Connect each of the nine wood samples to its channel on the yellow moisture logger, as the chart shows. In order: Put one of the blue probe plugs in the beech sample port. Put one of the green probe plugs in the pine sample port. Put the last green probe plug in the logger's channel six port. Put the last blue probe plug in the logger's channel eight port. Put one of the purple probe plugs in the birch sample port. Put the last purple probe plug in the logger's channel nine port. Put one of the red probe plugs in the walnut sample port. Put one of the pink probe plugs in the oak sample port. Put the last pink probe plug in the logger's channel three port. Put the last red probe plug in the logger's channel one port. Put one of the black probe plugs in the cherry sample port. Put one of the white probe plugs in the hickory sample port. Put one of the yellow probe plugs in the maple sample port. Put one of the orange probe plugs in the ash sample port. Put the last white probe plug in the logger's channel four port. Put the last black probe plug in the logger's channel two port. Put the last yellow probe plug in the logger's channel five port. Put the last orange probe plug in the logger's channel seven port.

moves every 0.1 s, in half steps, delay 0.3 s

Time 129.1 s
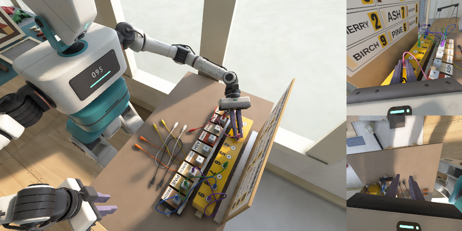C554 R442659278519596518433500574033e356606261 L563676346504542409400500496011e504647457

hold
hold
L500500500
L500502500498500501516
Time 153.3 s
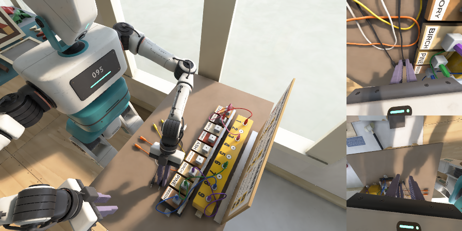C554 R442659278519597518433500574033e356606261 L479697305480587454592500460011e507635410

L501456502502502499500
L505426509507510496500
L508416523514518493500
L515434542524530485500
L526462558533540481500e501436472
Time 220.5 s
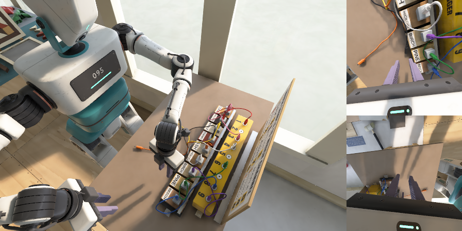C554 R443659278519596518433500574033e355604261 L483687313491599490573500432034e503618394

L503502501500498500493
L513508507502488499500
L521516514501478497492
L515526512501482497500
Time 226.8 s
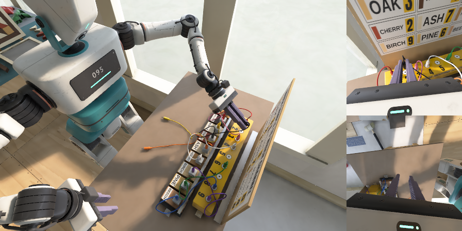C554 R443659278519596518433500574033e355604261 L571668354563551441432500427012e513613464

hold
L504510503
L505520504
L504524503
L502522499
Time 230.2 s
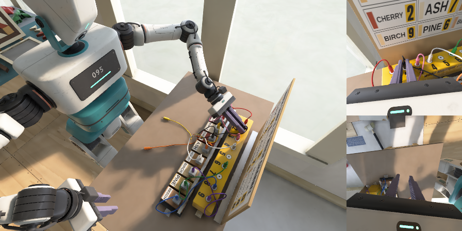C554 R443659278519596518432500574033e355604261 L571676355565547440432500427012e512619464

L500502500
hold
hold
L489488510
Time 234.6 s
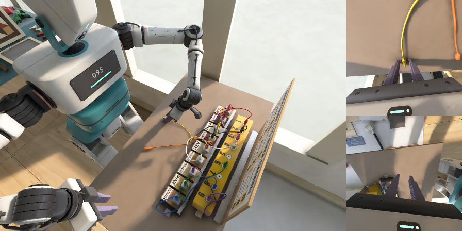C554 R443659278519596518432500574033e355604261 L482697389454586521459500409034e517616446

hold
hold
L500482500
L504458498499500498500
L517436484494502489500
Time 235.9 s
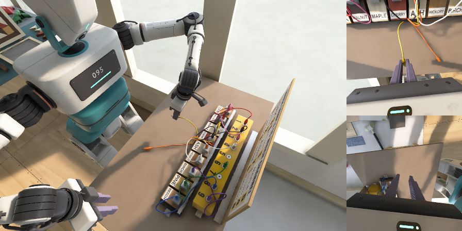C554 R443659278519596518432500574033e355604261 L497675375484598508452500412012e517600444

L583448422469510453500e496482493
L584452419466512452500e497490495
L585456417465512451500e500498500
L586462419463512452500e502510499
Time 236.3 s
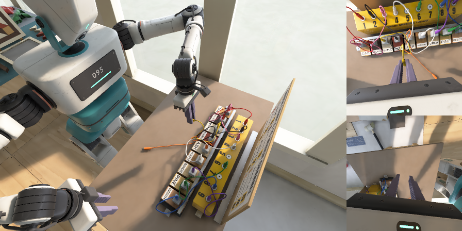C554 R443659278519596518432500574033e355604261 L512664362513599492446500416012e516593441

L584472419462512454500
L578498425464512458500
L567526433469510462500
L545558452477508474500
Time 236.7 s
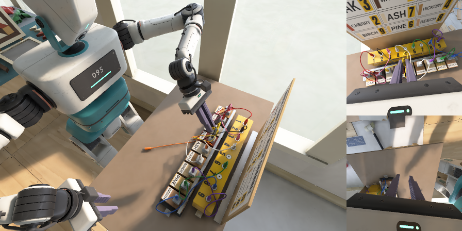C554 R443659278519596518432500574033e355604261 L533652342547580463439500421012e516592440

L525576471484504483500
L514574488491502491500
L507560496
L502534499
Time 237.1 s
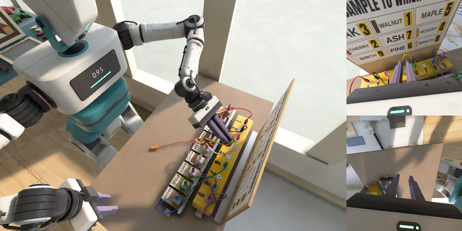C554 R443659278519596518432500574033e355604261 L547657327562556444433500426012e518603437

L500514500500500500500
hold
hold
L502510504
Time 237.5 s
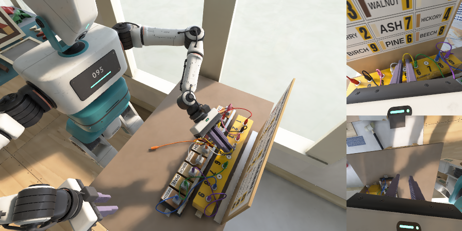C554 R443659278519596518432500574033e355604261 L549668325563551441432500426012e518612436

L503520505
L503524505
L501522502
L502520499
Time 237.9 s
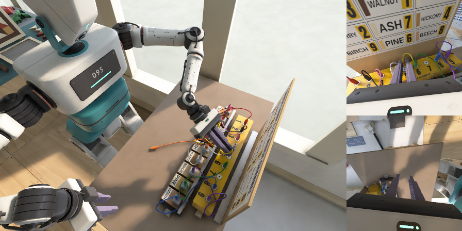C554 R443659278519596518432500574033e355604261 L549669326563550441432500427012e517613436

L500520500
hold
hold
hold
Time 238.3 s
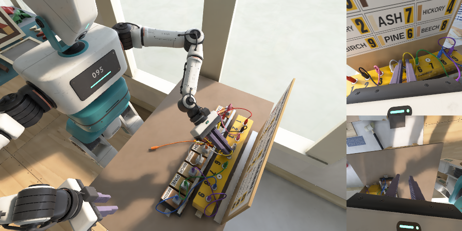C554 R443659278519596518432500574033e355604261 L550673326564550441432500427012e517616436

L500516500505500504500
L502524499506500508500
L502532499507500510500
L502536499507500510500
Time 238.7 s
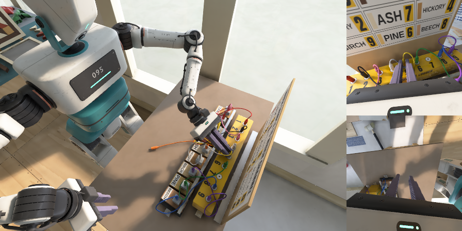C554 R443659278519596518432500574033e355604261 L550675326564550441432500427012e517616436

L502536499507500510500
L501532502505500506500
L499534503498500496500
L497534504491500491500
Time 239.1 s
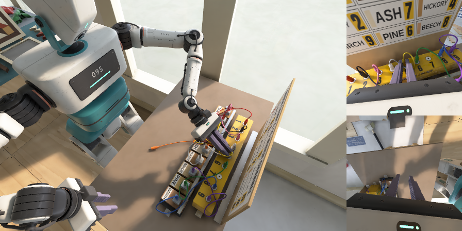C554 R442659278520596518432500574033e355604261 L550676326562553443432500426012e517616435

L497528504493500495500
hold
L497520504
L497512504
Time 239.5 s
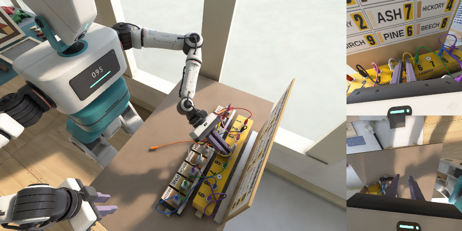C554 R442659278519596518432500574033e355604261 L550676326566544439432500426012e517620436

L496504502e503482496
L496496502505500504500e503480496
L496494502
hold
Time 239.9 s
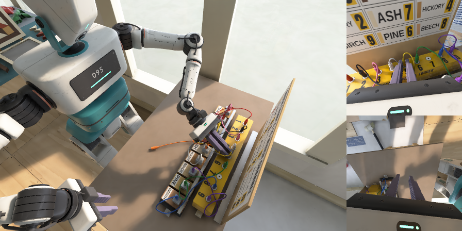C554 R443659278519596518433500574033e355604261 L550676326566545439432500426012e517620437

hold
L498498501
L500502500500500500516
hold
hold
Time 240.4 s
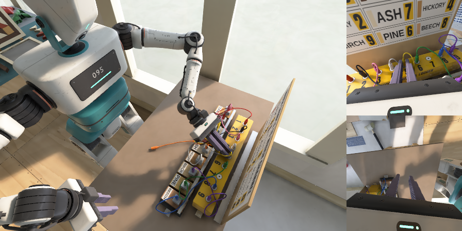C554 R443659278519596518432500574033e355604261 L550676326565547440432500426012e517618436

hold
hold
hold
L490488512
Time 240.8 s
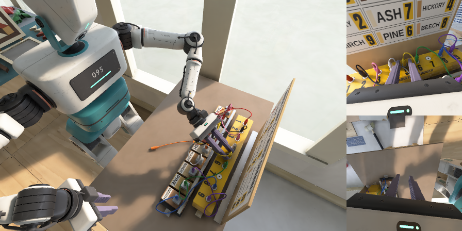C554 R443659278519596518432500574033e355604261 L550676326565547440432500427027e517618436

L476472524
L461452534
L453438543
L449428545502498504500
L449426540506494508500
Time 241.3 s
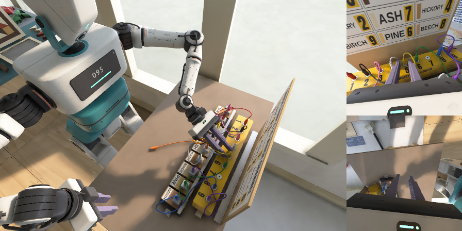C554 R443659278519596518432500574033e355604261 L547673329565547440432500427027e517617438

L448442530517484518500
L442466519525476530500
L433496515527470538500
L428518518527468542503e494468420
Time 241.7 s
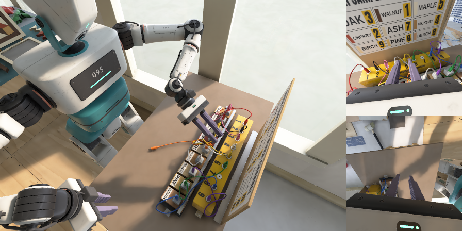C554 R443659278519596518432500574033e355604261 L537659338565550442434499425028e517608446

L423528518526468545500
L422528514524468546500
L423532513520468546500
L423536513516470548500
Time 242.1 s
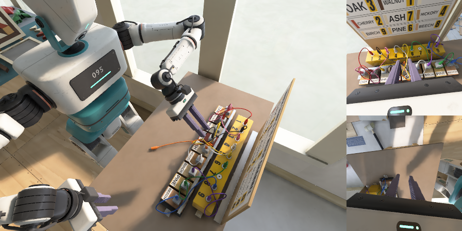C554 R443659278519596518433500574033e355604261 L525656342559571463448499415028e517599432

L424538511514470549500
L425540508510468549500
L424544506507468548500
L426548505504470550503
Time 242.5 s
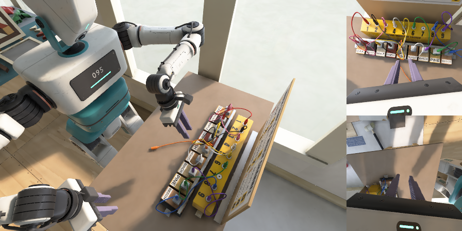C554 R443659278519596518433500574033e355604261 L506663345533594490473499404031e515601421

L427550502499470550500
L428550500497468549500e502560529
L428550497497468549500e499560532
L433546497493470547500
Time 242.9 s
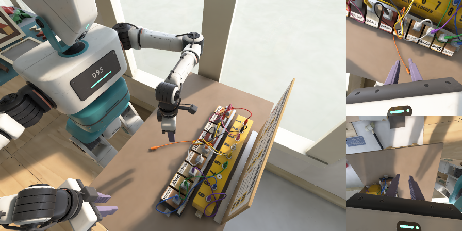C554 R443659278519596518432500574033e355604261 L489673347497600500496500400031e515611418

L446536497493476538500
L462526497493484526500
L481514499496492514500
hold
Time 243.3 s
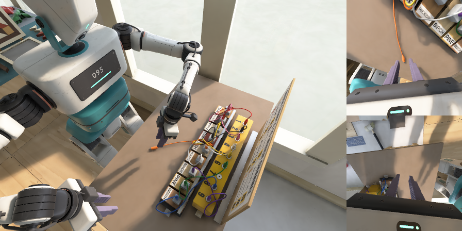C554 R443659278519596518432500574033e355604261 L476683347466594494517500402034e515624425

hold
L500512500500502500500
L499526498500504500500
L499536498500506500500
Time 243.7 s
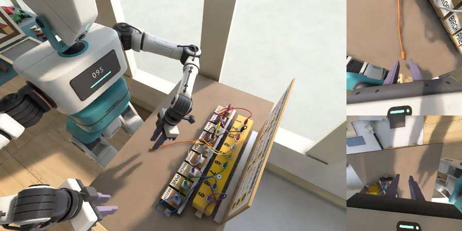C554 R443659278519596518433500574033e355604261 L469687346452587486528500404034e514630430

L500538500
L500534500500502500500
L500526500
L500514500
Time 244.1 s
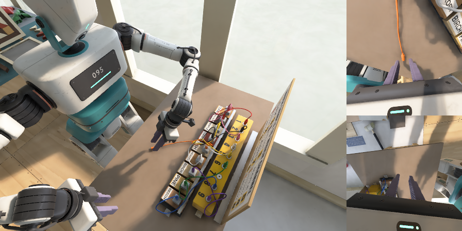C554 R443659278519596518433500574033e355604261 L469691346452587487526500403034e513632429

hold
L500502500500500500466
hold
hold
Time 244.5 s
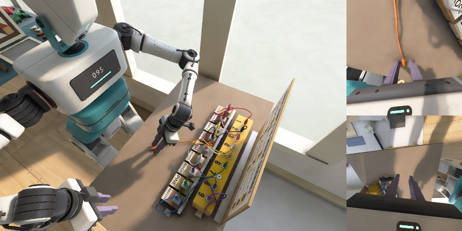C554 R443659278519596518432500574033e355604261 L469697346451586488524500403034e512635429

hold
hold
hold
hold
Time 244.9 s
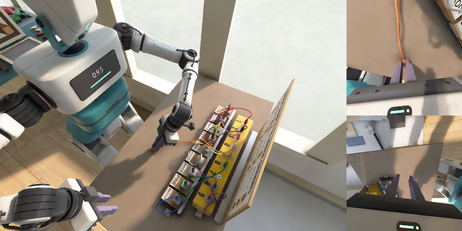C554 R443659278519596518432500574033e355604261 L469697346451586488524500403012e512635429

hold
L499480498
L501454497499500498500
L512424496502506490500e514450484
L525410491506512481500
L549414477507522467500
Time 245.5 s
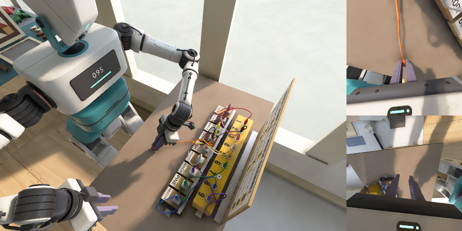C554 R443659278519596518432500574033e355604261 L469694346451586487524500403012e512634429

L572428464505530454500
L583436461504534448500
L587438459501532445500
L587440454496532446500e481424451
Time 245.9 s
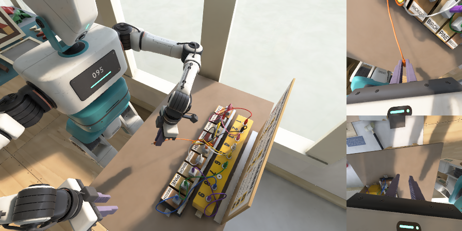C554 R443659278519596518433500574033e355604261 L475679343464593494515499401012e515621421

L586444453493534445500e482432466
L586452453490534447500e486448478
L583458452486532448500e492460493
L582464450482532449500
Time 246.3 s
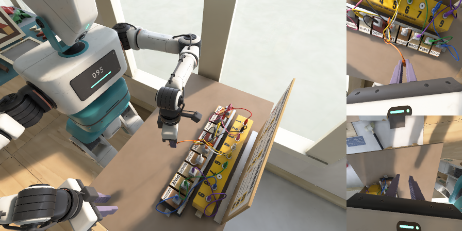C554 R443659278519597518432500574033e355604261 L495663333507600498487499401012e511605407

L578468447479534448500
L577474448477534451500
L574482447475534452500
L574500447471532454500
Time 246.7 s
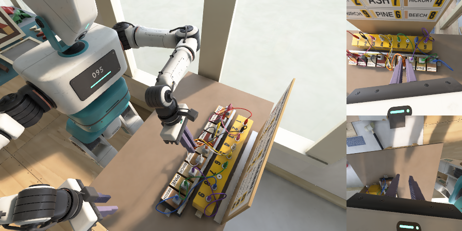C554 R443659278519596518432500574033e355604261 L513654322542589482462500407012e509595405

L566520449470530460500
L549554460476524472500
L533578473483518482500
L519576485490510489500
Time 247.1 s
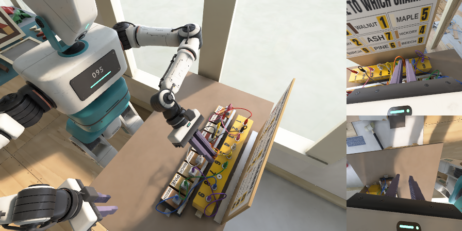C554 R443659278519596518432500574033e355604261 L530652311562564455441500419012e512597411

L509560495
L502534499
L500514500500500500500
hold
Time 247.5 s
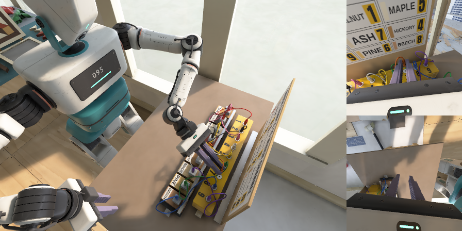C554 R443659278519596518433500574033e355604261 L536664305564551442432500426012e514609414

hold
hold
L510508493496500497500
L517516489494500494500
L506514499495500496500
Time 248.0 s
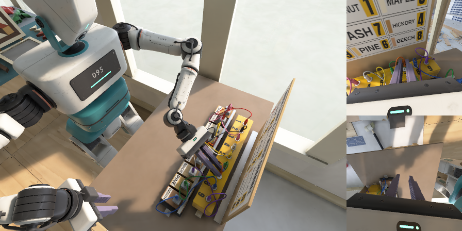C554 R443659278519596518432500574033e355604261 L536669305563550441432500427012e514612414

L491506514
L491500514
hold
hold
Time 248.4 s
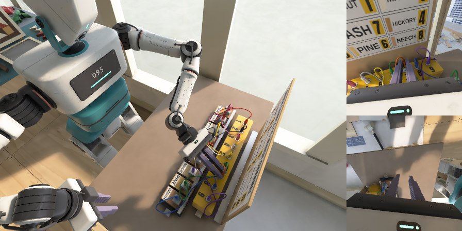C554 R443659278519596518432500574033e355604261 L538671304565547440432500427012e513615413

hold
L500508500
L500516500
L498520501
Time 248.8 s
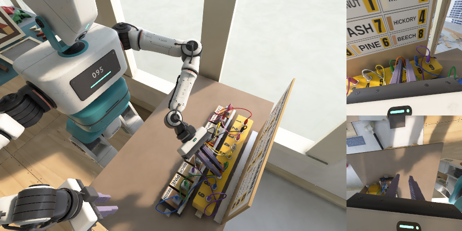C554 R443659278519596518432500574033e355604261 L537671306565547440432500427012e514615414

L498518501e498506496
L500516500e499502498
Le500500500
hold
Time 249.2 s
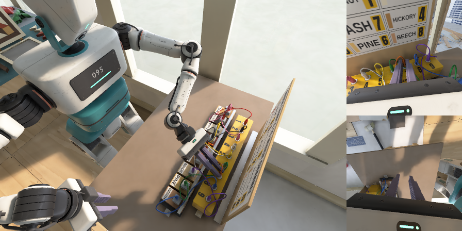C554 R443659278519596518432500574033e355604261 L537673306565546440432500427012e513616414

hold
L500516500505500504500
L502524499506500506500
L502532499507500510500
L502536499507500510500
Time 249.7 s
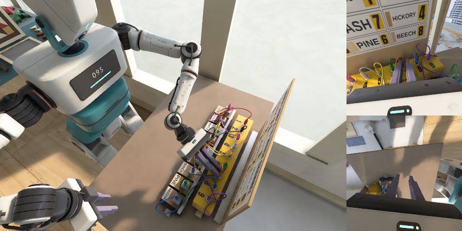C554 R443659278519596518432500574033e355604261 L537674306565546440432500427012e513616414

L502534499506500508500
L500528500505500504500
L499528503498500496500
L497528504490500489500
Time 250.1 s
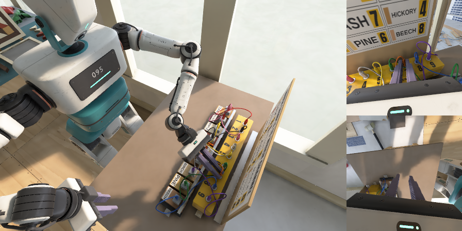C554 R442659278520596518432500574033e355604261 L537676306564550441432500426012e513616413

L497528504492500493500
L497526504
L497520504
L497512504
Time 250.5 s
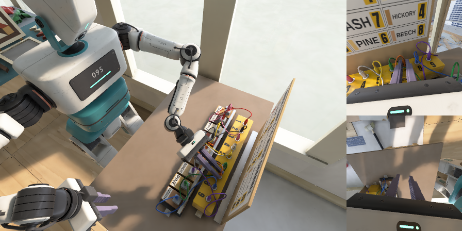C554 R442659278519596518432500574033e355604261 L537676306567541438432500426012e513619414

L497502504
L497496504505500504500
L497494504
hold
